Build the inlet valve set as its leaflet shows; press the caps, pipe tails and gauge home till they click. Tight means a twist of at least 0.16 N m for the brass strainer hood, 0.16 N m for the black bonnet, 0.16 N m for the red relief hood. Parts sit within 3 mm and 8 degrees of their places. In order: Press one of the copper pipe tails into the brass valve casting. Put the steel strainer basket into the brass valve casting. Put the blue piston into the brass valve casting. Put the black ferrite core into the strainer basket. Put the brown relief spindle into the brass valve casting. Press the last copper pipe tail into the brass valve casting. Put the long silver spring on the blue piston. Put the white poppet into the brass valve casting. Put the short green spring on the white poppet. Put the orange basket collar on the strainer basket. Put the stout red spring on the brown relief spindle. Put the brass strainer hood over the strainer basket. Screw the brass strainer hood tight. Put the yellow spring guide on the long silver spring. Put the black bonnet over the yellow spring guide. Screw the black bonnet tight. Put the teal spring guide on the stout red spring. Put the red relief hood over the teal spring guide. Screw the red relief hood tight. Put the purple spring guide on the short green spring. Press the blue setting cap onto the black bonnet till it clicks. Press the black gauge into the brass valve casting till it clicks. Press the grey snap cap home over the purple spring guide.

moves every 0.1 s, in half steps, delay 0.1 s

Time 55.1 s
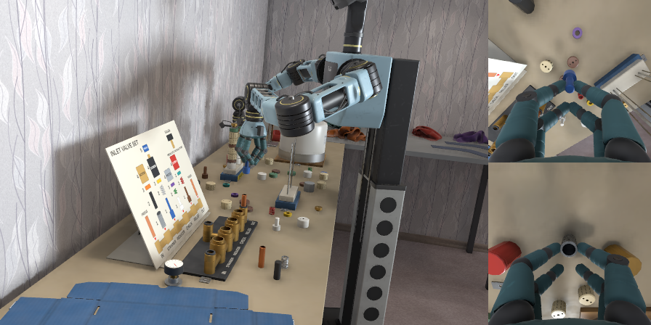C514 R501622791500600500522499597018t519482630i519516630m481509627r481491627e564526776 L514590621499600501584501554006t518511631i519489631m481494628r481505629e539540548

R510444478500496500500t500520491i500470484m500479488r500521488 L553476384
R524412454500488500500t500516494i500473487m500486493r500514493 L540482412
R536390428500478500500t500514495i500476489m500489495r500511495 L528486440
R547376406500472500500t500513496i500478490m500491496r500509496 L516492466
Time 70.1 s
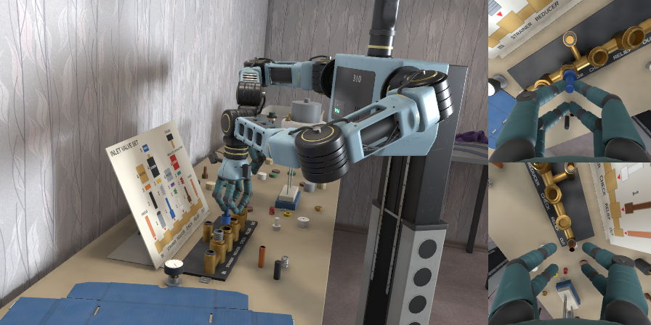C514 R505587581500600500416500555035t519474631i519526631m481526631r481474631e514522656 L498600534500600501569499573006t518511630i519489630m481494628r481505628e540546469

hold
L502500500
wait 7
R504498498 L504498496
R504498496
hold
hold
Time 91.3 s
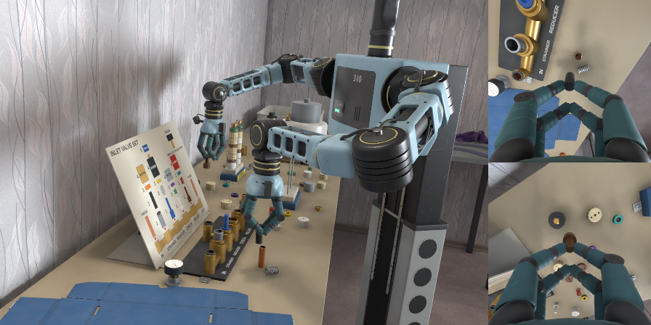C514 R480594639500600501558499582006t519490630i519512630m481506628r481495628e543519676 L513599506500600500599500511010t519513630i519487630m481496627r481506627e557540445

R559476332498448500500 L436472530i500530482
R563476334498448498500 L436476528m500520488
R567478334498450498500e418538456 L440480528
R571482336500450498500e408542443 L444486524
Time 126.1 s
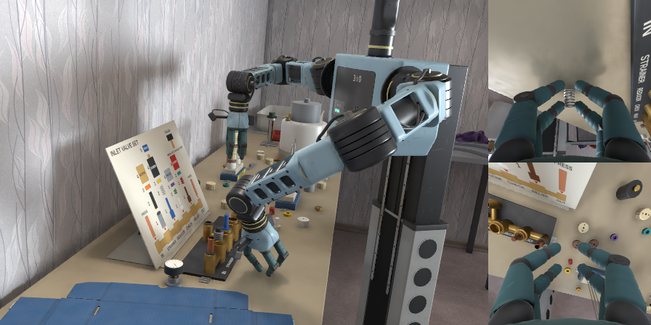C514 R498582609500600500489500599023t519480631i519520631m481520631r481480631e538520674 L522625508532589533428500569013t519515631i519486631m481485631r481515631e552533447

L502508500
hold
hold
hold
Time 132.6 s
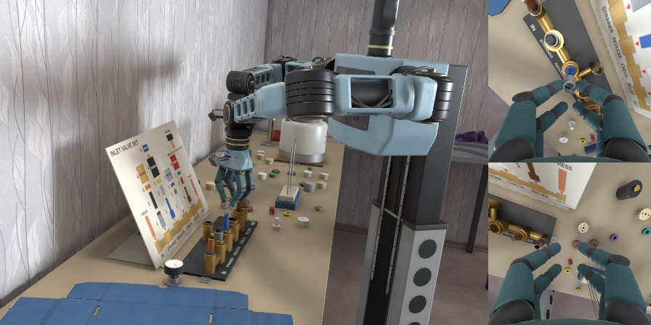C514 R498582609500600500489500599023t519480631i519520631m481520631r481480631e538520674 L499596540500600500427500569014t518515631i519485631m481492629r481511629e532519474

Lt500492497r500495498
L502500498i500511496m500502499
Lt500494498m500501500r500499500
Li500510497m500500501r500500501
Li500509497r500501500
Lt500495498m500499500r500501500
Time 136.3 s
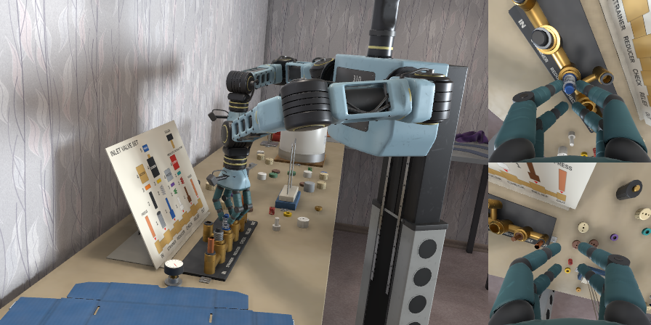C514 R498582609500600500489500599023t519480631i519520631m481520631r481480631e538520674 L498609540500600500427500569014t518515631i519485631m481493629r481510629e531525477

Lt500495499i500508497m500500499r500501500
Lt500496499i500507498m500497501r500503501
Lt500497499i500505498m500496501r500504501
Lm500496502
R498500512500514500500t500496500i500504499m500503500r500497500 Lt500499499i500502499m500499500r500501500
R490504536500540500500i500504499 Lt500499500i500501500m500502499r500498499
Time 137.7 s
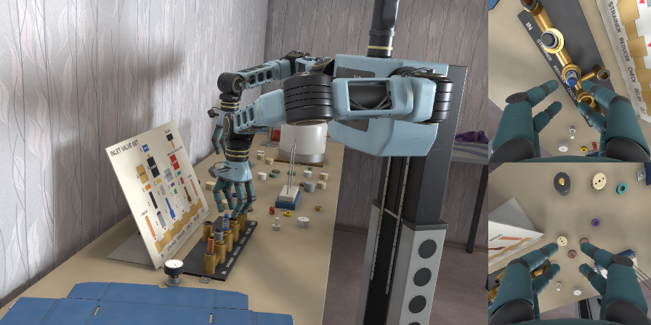C514 R491586634501600500574499568031t519476631i519523631m481523631r481477631e552514678 L500599538499600499427500568032t518524631i519476631m481479630r481522631e533518471

R494504548502552502500 L593508409500484498500
R498500526502530502500 L601544403500482498500r500501500
R500500510 L592568411500484498500
L580582424500486498500
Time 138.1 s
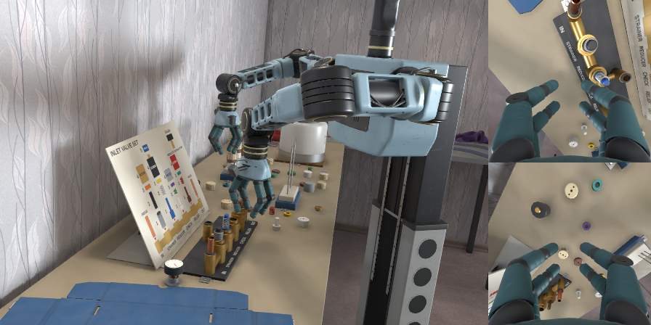C514 R490587642500600500590500544031t519476631i519523631m481523631r481477631e554513678 L513600525499600500421500561032t518524631i519476631m481477631r481523631e541518457

L560578446e530528462
L538562468500494500500
L520542482
hold
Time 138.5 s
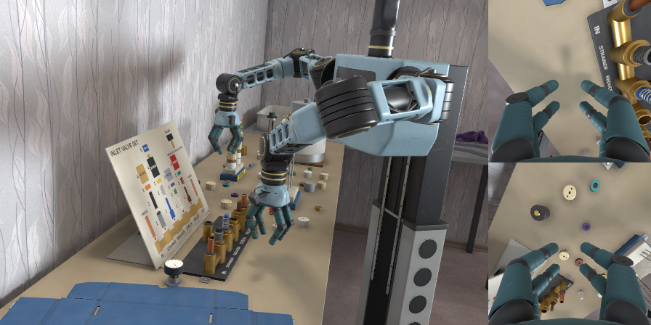C514 R489587642500600500591500542031t519476631i519523631m481523631r481477631e554512678 L522612516500600500418500557032t518524631i519476631m481477631r481524631e545522452

hold
L504502498
hold
hold
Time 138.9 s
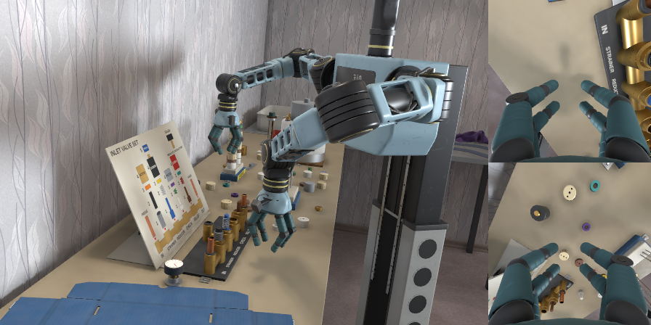C514 R490587642500600501590500543031t519476631i519523631m481523631r481477631e554512678 L523614516500600500418500557032t518524631i519476631m481477631r481524631e545523452

hold
B500500499
B497497492
B492493479
B487488464
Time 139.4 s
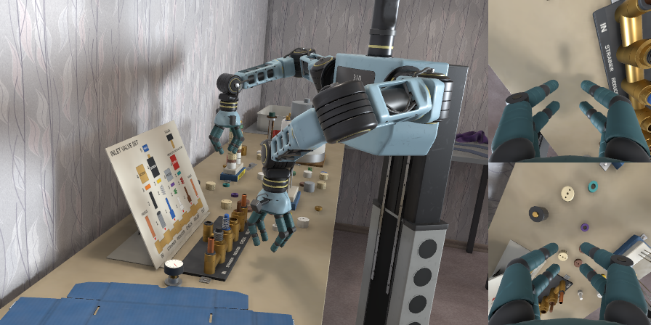C514 R492587646500600501592499540031t519476631i519523631m481523631r481477631e558512681 L522614519500600500419500559032t518524631i519476631m481477631r481524631e543523455

B482484450
B477480440
B474478432
B472477428
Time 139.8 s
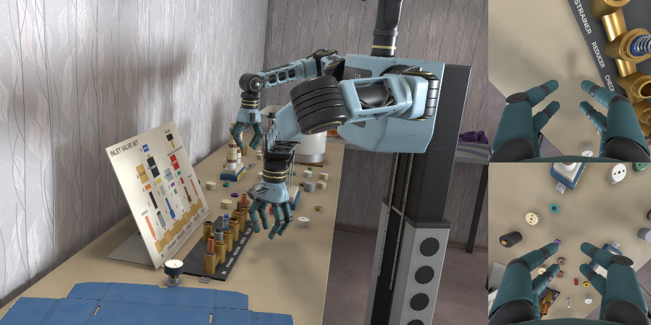C514 R516587673500600501597500524031t519476631i519523631m481523631r481477631e587512696 L524614543500600500430500572032t518524631i519476631m481477631r481524631e533523476

R502498498 L502500498 B472477427
B474478430
B476480436
B479483445
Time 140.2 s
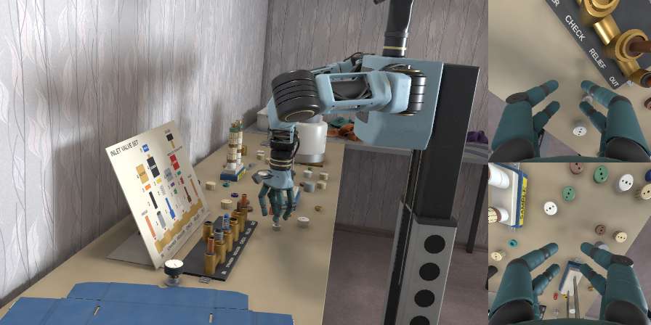C514 R551587699500600500600500503031t519476631i519523631m481523631r481477631e624512707 L531614570499600500447500585032t518524631i519476631m481477631r481524631e526523502

B484486457
B490491471
B495496487
hold
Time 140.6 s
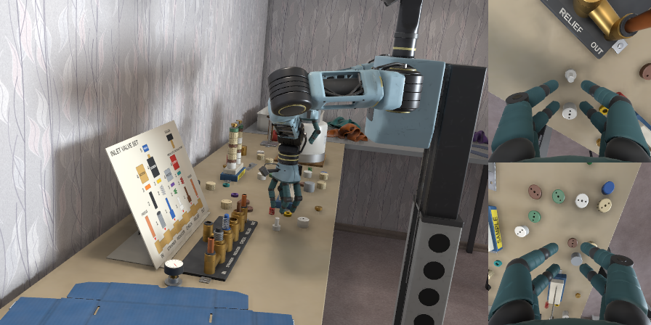C514 R568587709500600500600500494031t519476631i519523631m481523631r481477631e641512709 L537614582499600500455500589032t518524631i519476631m481477631r481524631e525523515

hold
hold
hold
hold
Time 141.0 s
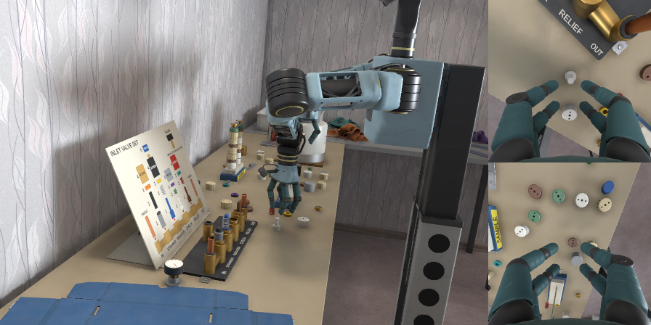C514 R567587708500600500600500494031t519476631i519523631m481523631r481477631e641512709 L536614581500600500455500589032t518524631i519476631m481477631r481524631e525523515

hold
hold
hold
L504518500t500496499i500505499m500505499r500495499
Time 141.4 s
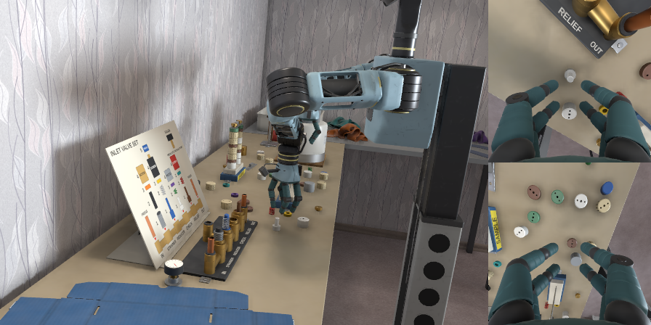C514 R567587708500600500600500494031t519476631i519523631m481523631r481477631e641512709 L536614581500600500455500589032t518524631i519476631m481477631r481524631e525523515

L506534504t500487496i500519494m500519494r500481494
L508542506t500494498i500509497m500509497r500491497
L506540504t500485495i500522491m500522491r500478491
L506534502t500505502i500492503m500492503r500508503
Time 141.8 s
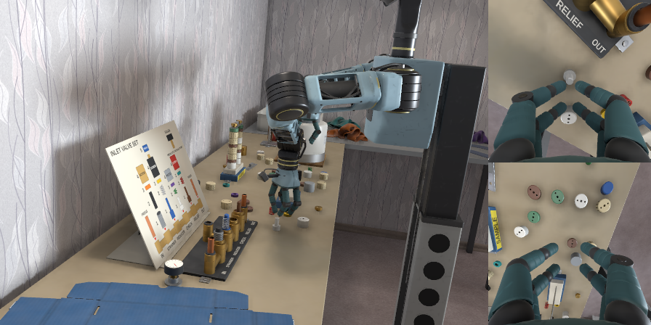C514 R567587708500600500600500494031t519476631i519523631m481523631r481477631e641512709 L537619582500600500455500589008t518514629i519489627m481490627r481510627e525526517

L504526500
L502516500502502498500
L502508498i500492502
Li500497501
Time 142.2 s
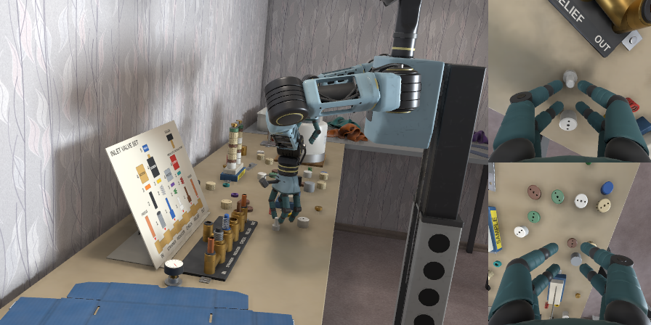C514 R567587708500600500600500494031t519476631i519523631m481523631r481477631e641512709 L537623583500600500455500589023t518520631i519481631m481481631r481519631e525528518

L502500498500500500500i500499500
L502500498
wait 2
R508508512 L498500496t500496500i500505500m500505500r500495500
R512516526 L496500496
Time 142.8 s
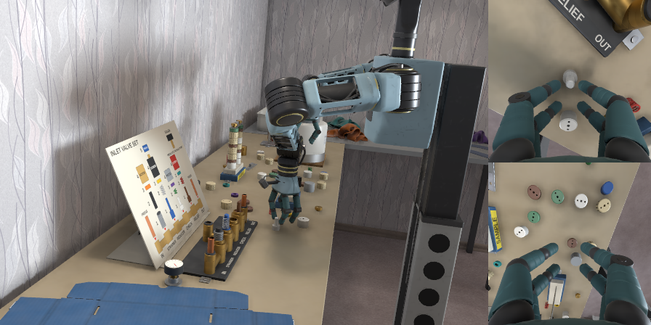C514 R567587708500600500600500494031t519476631i519523631m481523631r481477631e641512709 L537623583500600500455500589023t518519631i519480631m481481631r481519631e525529518

R518526540 Lt500495500m500505500r500495500
R522532550 L498498498t500495500i500505500m500505500r500495500
R526540560 Lt500496500i500505500m500505500r500495500
R528546570 Lt500499500i500501500m500502500r500498500
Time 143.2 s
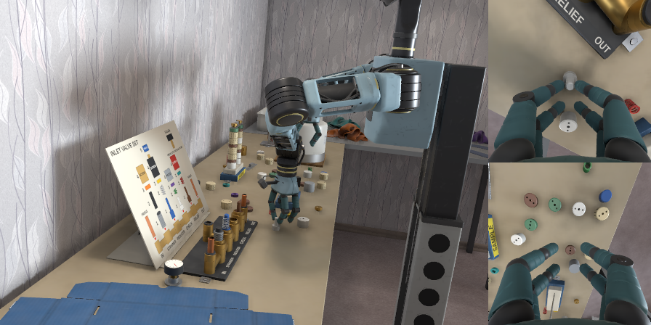C514 R570592716501600500600499494031t519476631i519523631m481523631r481477631e642512709 L537623582500600500455500589011t518513631i519486631m481487631r481513631e525528518

R532550576 Lt500491496i500515493m500515493r500485493
R532552580 L500496496500498500500t500480490i500529483m500529483r500471483
R534554582 L492476492500494500500t500475486i500536476m500534476r500466476
R532554582 L478450482500486500500t500477487i500533478m500528480r500472480
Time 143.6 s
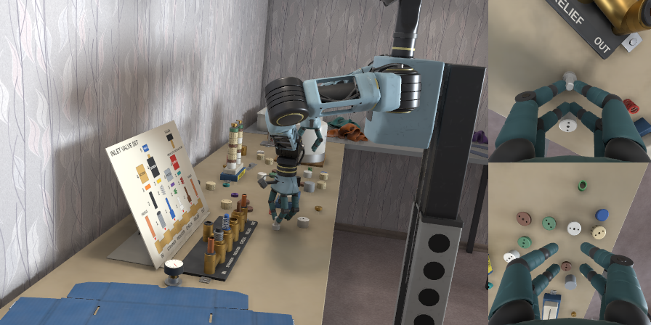C514 R575601728500600500600500494031t519476631i519523631m481523631r481477631e641512709 L536622582500600500454500589006t518511630i519489630m481495628r481505628e525528517

R532554578 L450428464500470500500t500478488
R532552574 L420414444500454500500t500479488m500527481r500473481
R528550568 L396410425500440500500t500479489i500533479m500526482r500473482
R526548562 L384412417500432500500e530448418
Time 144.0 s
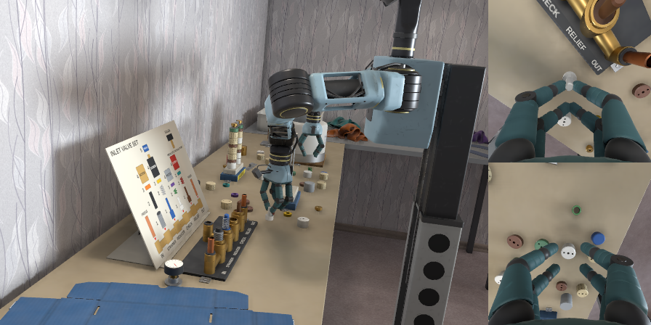C514 R579610741500600500600499494031t519476631i519523631m481523631r481477631e638515710 L526610575500600500437500578005t518510629i519489630m481495628r481505628e527521506

R522542550 L378422413500428500500i500532479r500474482
R516536538 L380438415500430500500
R512530526 L402470429498442500500t500480489i500532480
R508524516 L428498446498456502500
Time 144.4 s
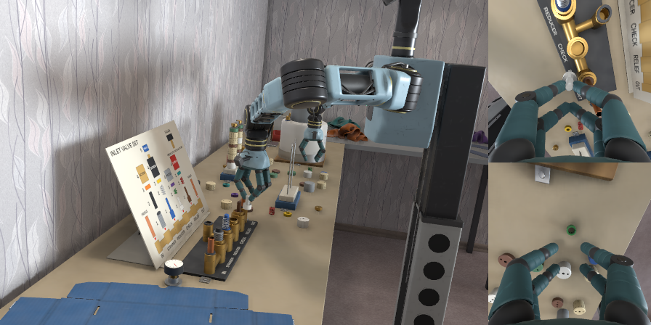C514 R582616748500600500600500494031t519476631i519523631m481523631r481477631e634518711 L508600563500600501413500550005t518510629i519489630m481495628r481505628e532516496

R506520508 L458518468498474502500
R504516504 L480524482
L492518492
R502504500
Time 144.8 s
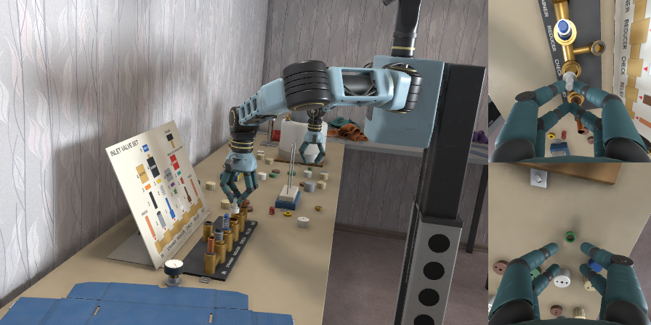C514 R583619749500600500600500494031t519476631i519523631m481523631r481477631e633519712 L502603559500600500408500540005t518510629i519489630m481495628r481505628e532517495

hold
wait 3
L502500498
hold
Lt501480490m500525483r500475483
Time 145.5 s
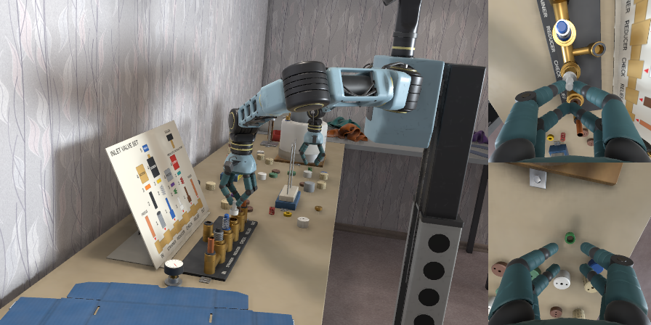C514 R583619749500600500600500494031t519476631i519523631m481523631r481477631e632519712 L502603559500600500408500540005t518510629i519489630m481495628r481505628e532517495

hold
hold
hold
R502514498
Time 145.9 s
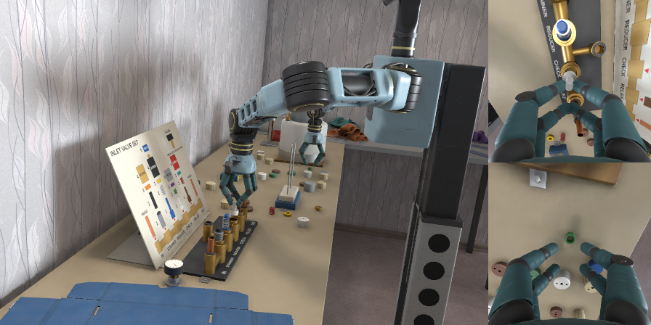C514 R583619749500600500600500494031t519476631i519523631m481523631r481477631e632519712 L502603559500600500408500540006t519511630i519489630m481495628r481505628e532517495

R504530498
R504540500500500502500
R502538500
R502530500
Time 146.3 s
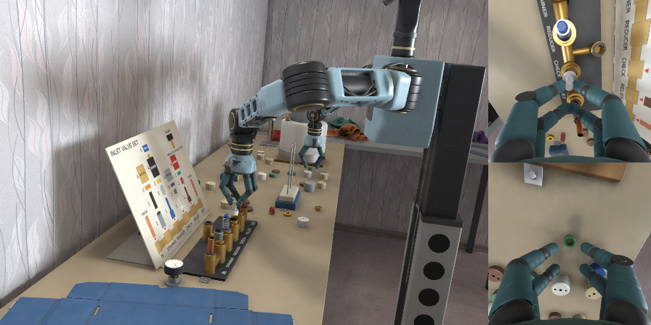C514 R583625750500600500600500494031t519476631i519523631m481523631r481477631e630522712 L502603559500600500408500540006t519511630i519489630m481495628r481505628e532517495

R502522498500500500500
R502512498
hold
hold
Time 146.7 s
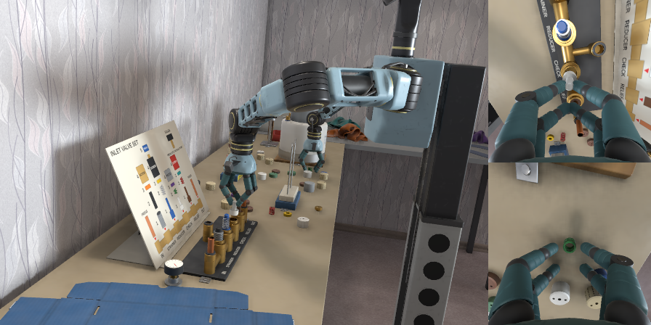C514 R583628750500600500600500494031t519476631i519523631m481523631r481477631e629523712 L502603559500600500408500540006t519511630i519489630m481495628r481505628e532517495

R502500498
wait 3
Rt500505500i500495500m500495500r500505500 L498502496500500498500
Rt500509500 L496502494500500496500
Rt500504500i500495500 L496502494
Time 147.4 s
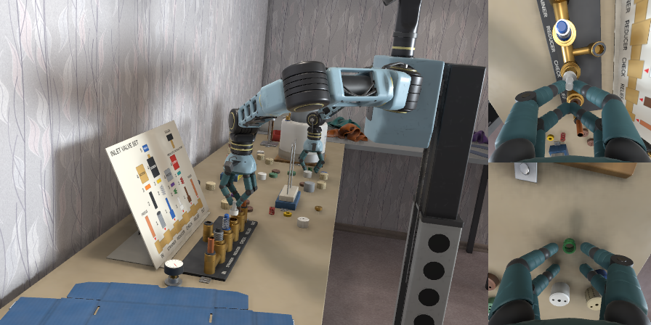C514 R583628750500600500600500494027t519479631i519522631m481522631r481478631e628523712 L502603559500600499408500540006t519511630i519489630m481495628r481505628e532517496

Rt500504500i500495500m500495500r500505500
Rt500503500i500495500m500495500r500505500
Rt500504499i500493498m500493498r500507498
Rt500516493i500476488m500477489r500523489
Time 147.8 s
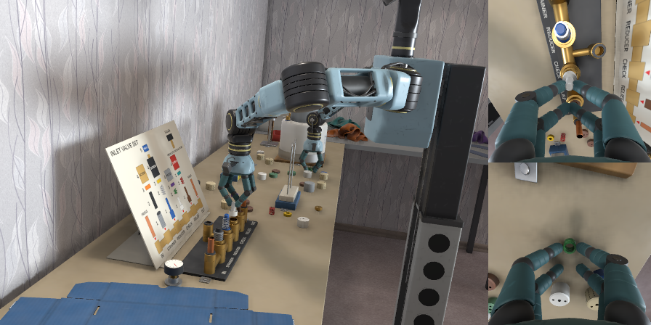C514 R583628750500600500600500494016t519484631i519517631m481516631r481484631e628523712 L501604558502600499408502540006t519511630i519489630m481495628r481505628e532518496

Rt500525486i500463476m500465477r500535477
Rt500524487i500465477m500470480r500529480
R500494498t500522489i500467480m500478486r500522486
R496474492t500520490i500468481m500479487r500520487
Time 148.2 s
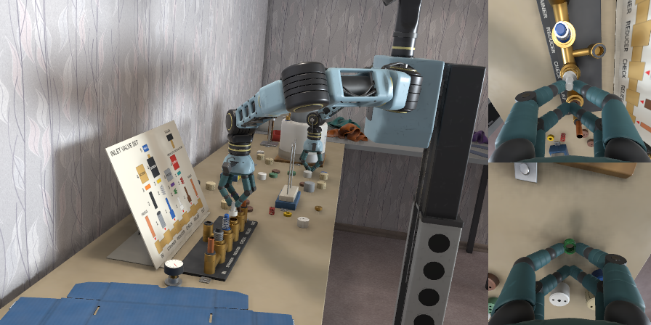C514 R583628750500600500600500494011t519487629i519514630m481505626r481495626e629523712 L501604558502600499408502540006t519511630i519489630m481495628r481505628e532518496

R486452480t500520491m500480488r500520488
R462436448i500469482
R438434418t500519491m500481488r500519488 Lt499481490i501531480
R419440390t500519492i500470483m500481489r500519489
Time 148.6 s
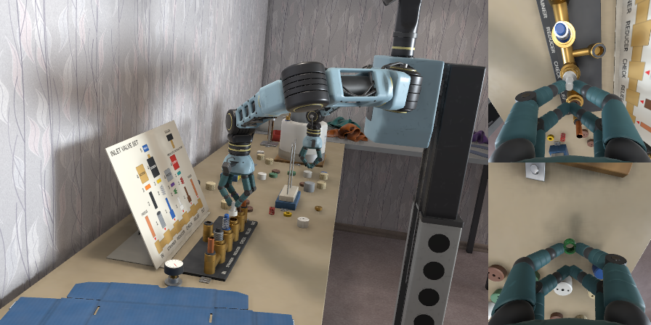C514 R580621746500600500600500494012t519486629i519514630m481505627r481495626e632520712 L501604558502600499408502540006t519511630i519489630m481495628r481505628e532518496

R407450377t500518492i500471484m500483490r500517490
R401462369i500472485r500516491 L500500498
R399470367t500517493i500473486m500485491
R399474365t500516493i500474487m500486492r500514492
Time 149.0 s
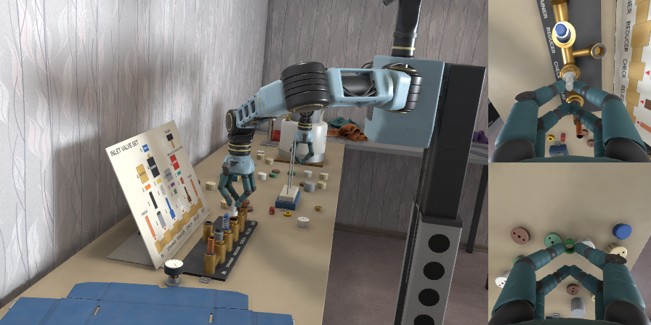C514 R565614727500600500600500494012t519486630i519514630m481505627r481495627e629521712 L501604558502600499408502540006t518511630i519489630m481495628r481505628e532518496

R399476365t500515494i500475488m500486493r500514493
R399476363i500476488m500487493r500513493e416542500
R399476363i500477489m500488494r500512494e408540495
R399476365t500514495e398536489
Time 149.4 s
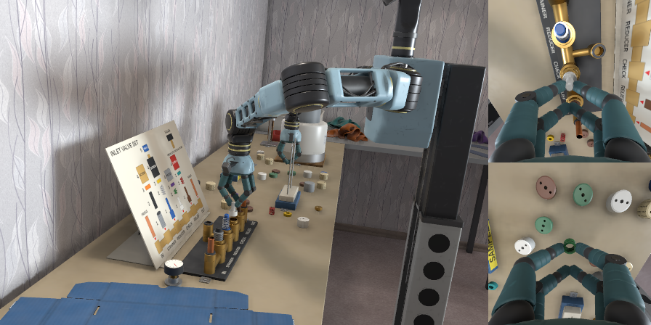C514 R549610706500600500600500494012t519486630i519515630m481505627r481495627e618527712 L501604558501600499408502540006t518511630i519489630m481495628r481505628e532518496

R399476365t500513495i500478490m500489495r500511495
R399476365m500490495r500510495
R399478363t500512495i500480491m500491495r500509495
R399478363t500511496i500482492m500492496r500508496
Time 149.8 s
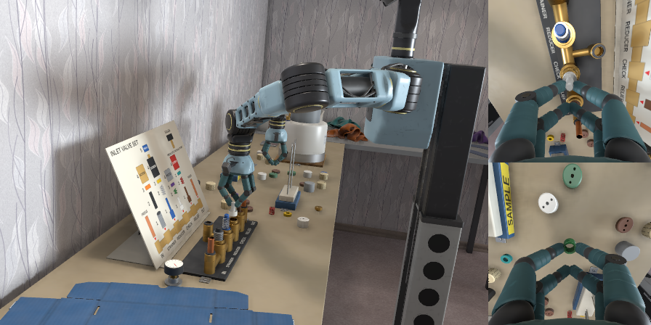C514 R533607685500600500600500494012t519486630i519515630m481506627r481494627e600533709 L501604558501600499408502540006t518511630i519489630m481495628r481505628e532518496

R399478363t500510496i500483493m500493497r500506497
R399476365m500494497
R399476365i500484493r500505497
R399476363t500509497m500495498r500505498
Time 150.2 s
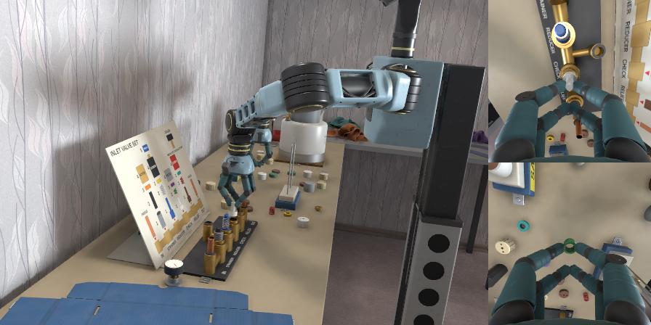C514 R516604665501600500600499494013t519486630i519515631m481506627r481494627e581537698 L501604558501600499408502540006t518511630i519489630m481495628r481505628e532518496

R401478365i500484494
R407478373
R417480386
R436484412t500509497i500486494m500496498r500504498
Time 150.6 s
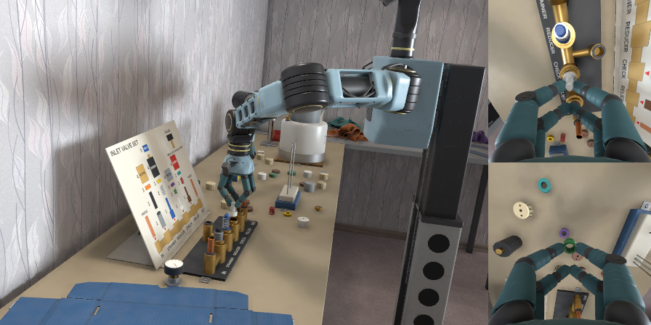C514 R500601644501600500600499494013t519486630i519515631m481506628r481494628e564538681 L501604558502600499408502540006t518511630i519489630m481495628r481505628e532518496

R458488440t500508497m500497498
R478494468i500487495r500503499
Rt500507497i500488495m500498499r500502499
Ri500487495
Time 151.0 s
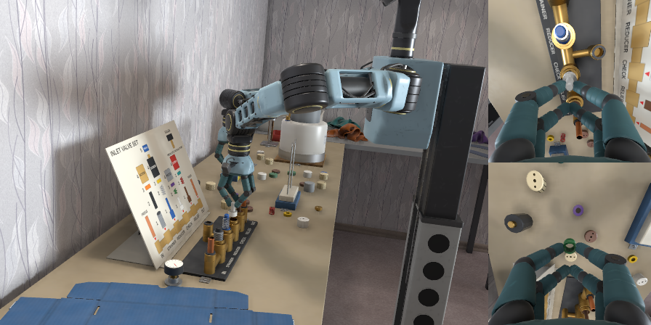C514 R493599634501600500600499494013t519486630i519515631m481507627r481494628e559537673 L501604558502600500408502540006t518511630i519489630m481495628r481505628e532518496

Rm500497499r500503499
Rt500509497i500485494m500495498r500505498
Rt500511496i500482492m500492496r500508496
hold
Rt500512496m500492496
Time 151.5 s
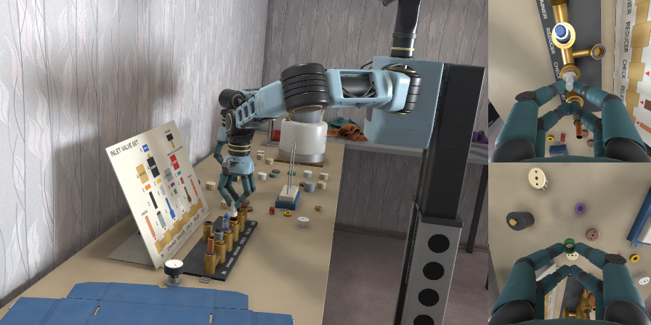C514 R493599634500600500600500494013t519486630i519515631m481506627r481494627e559537673 L501604558502600500408502540006t518511630i519489630m481495628r481505628e532518496

Rm500493497r500507497
Rt500511496i500483493
Rt500510496i500484493m500494497r500506497
Rt500509497i500485494m500496498r500504498
Rt500508498i500487495m500497499r500503499
Rt500507497m500498499r500502499
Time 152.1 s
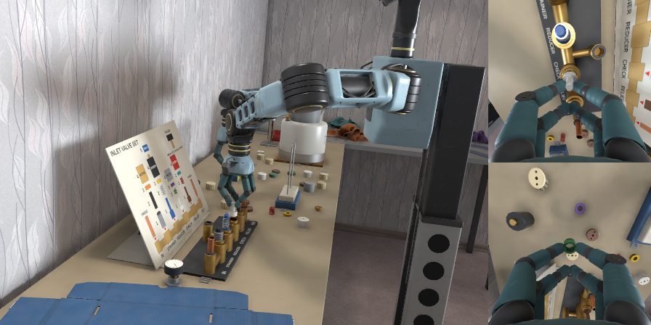C514 R493599634500600500600500494013t519486630i519515631m481506628r481494628e559537673 L501604558502600500408502540006t518511630i519489630m481495628r481505628e532518496

Rt500507498i500488496r500501500
Rt500506498i500490497m500500501r500499500
Ri500491497m500501500
Rt500505498i500492497r500499500
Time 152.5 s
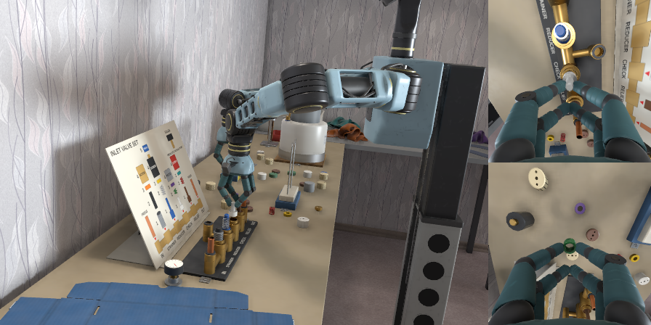C514 R493599634500600500600500494014t519485631i519515631m481507628r481493628e559537673 L501604558502600500408502540006t518511630i519489630m481495628r481505628e532518496

R502498502m500502500r500499500 L504498502t501480490i499532480
Rt500504499i500493498m500502501r500498501
Rt500505498i500491496m500499500r500501500
Rt500507498i500488496m500496499r500503499 L502498502
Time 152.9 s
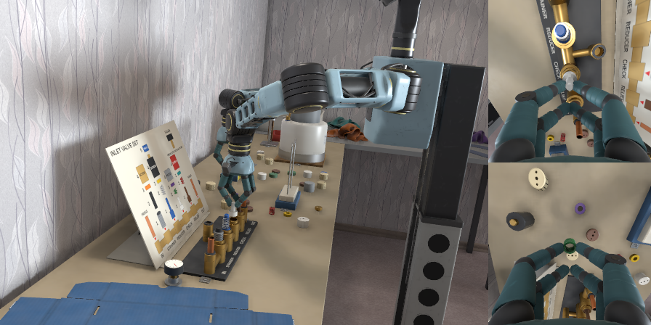C514 R493599634500600500600500494014t519485631i519516631m481509628r481491628e559537673 L501604558502600500408502540006t518511630i519489630m481495628r481505628e532518496

hold
Rm500498499
R504500502t500506498i500490497r500501500
Rt500505498i500492497m500502500r500499500
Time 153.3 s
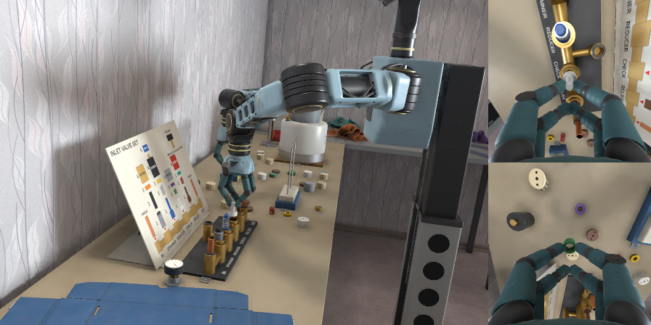C514 R493599634500600500600500494014t519485631i519515631m481507628r481493628e559537673 L501604558502600500408502540006t519511630i519489630m481495628r481505628e532518496

Rt500503499i500495498m500504501r500496501 L502500502
L502504502
Ri500494498 L502508502
Rt500506498i500490496m500498499r500503499 L502510502502500500500
